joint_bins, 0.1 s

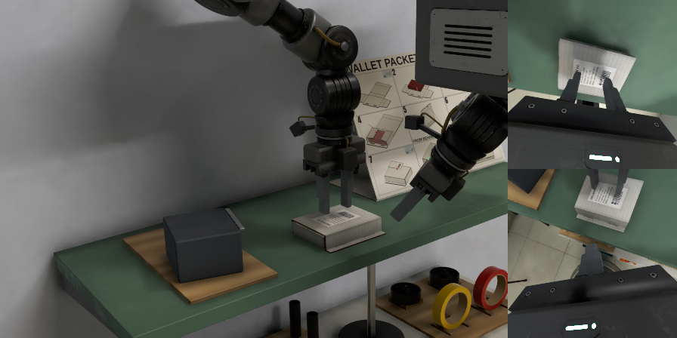R joints 42 9 -108 124 -11 -95 94, 278 51 78, 52 33 -79, 53 -85 0, 0. L joints 87 5 -126 104 -56 -11 7, 418 77 60, 0 0 -100, 1 -100 0, 42. Torso joints 813. Camera -484 818 505, 81 -51 -30, -55 -84 -5

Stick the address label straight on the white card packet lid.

128 128 129 128 128 128 127 0 136 129 132 135 124 133 133 128 128
